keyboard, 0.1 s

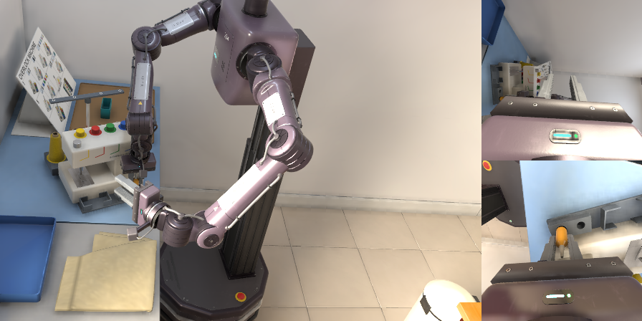R -154 1206 1358, -6 98 16, -93 0 -38, 23. L -150 903 991, -78 0 63, 0 -100 1, 32. Base. Camera 1282, 11 61 79, 98 -18 0

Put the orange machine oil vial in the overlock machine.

R> a1 f3 w1 x2
